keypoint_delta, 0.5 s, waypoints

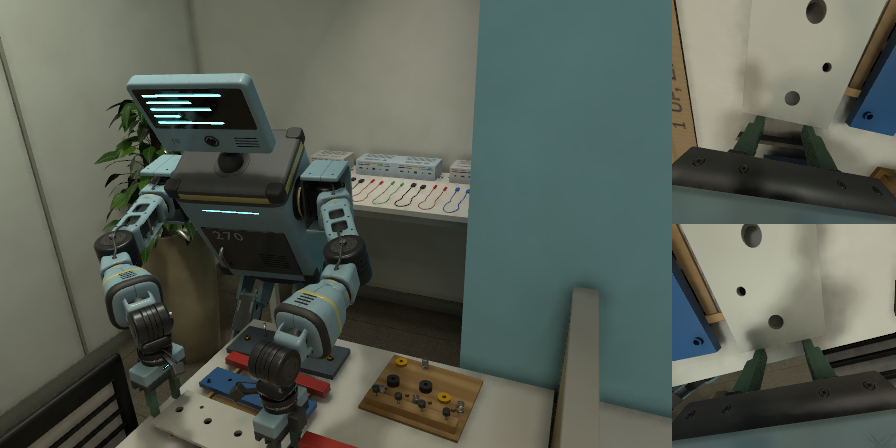R -410 771 885, -2 100 2, -48 0 -88, 50. L -129 770 733, 2 100 0, 47 -1 88, 50. Base. Camera 1547, -2 38 92, 100 5 0

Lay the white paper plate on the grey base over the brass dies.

R508431502504501491507500499 L491433505496500503494500503 B500500500
